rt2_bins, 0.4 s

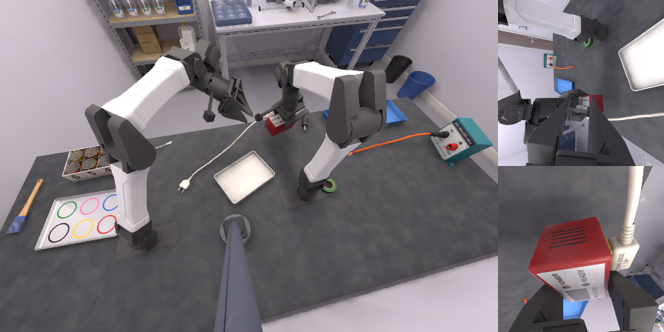R 365 -303 87, 19 -28 -94, 96 25 12, 65. L 290 -126 238, -34 -78 -52, 21 48 -85, 33. Camera -97 -19 628, 47 -14 -87, -28 -96 0

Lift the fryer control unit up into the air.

0 78 138 147 152 97 168 69 126 123 125 128 129 128 143
